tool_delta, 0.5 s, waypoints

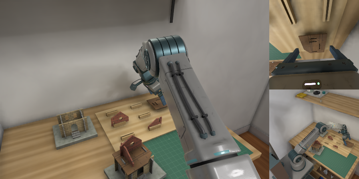R 124 527 813, 39 90 20, -46 0 89, 110. Base. Camera 592, 0 51 86, 100 -1 0

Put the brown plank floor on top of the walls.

R500500540 B500500500
